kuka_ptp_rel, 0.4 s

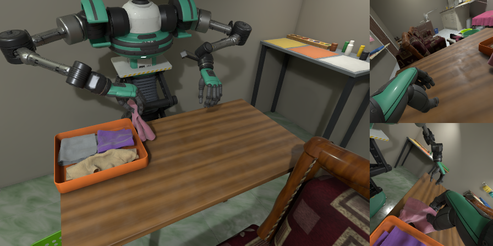R joints 82 72 -79 108 129 -59 -69, 447 -176 126, 1 25 -97, 1 97 25, 2, tips 16 42 122, 20 58 125, 4 59 125, -13 55 122, -28 58 109. L joints 67 65 -75 137 28 -64 85, 456 108 91, 13 -26 -96, -99 0 -14, 30, tips 14 -24 124, 21 -69 125, 4 -70 126, -13 -70 122, -27 -71 109. Torso joints 197. Base. Camera 1140 -333 541, -73 38 -56, 46 89 1

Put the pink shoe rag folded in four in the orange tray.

R: PTP_REL {A1 -6.93, A2 3.20, A3 1.39, A4 -6.46, A5 10.87, A6 -2.87, A7 -15.83}
R: GRIP(0.0)
L: GRIP(30.2)
